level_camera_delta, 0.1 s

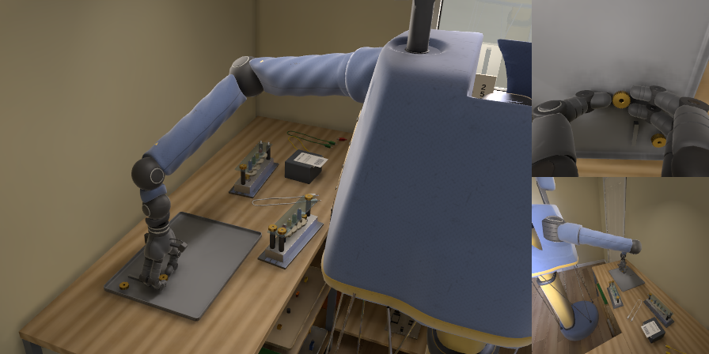R -297 1120 1316, -1 100 0, -42 0 -91, 28, tips 0 -26 159, 15 24 160, -15 24 160. Base. Camera 1127, 0 50 87, 100 -1 0

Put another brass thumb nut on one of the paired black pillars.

R500500500500500500494t500506500i500495500m500495500 B500500500
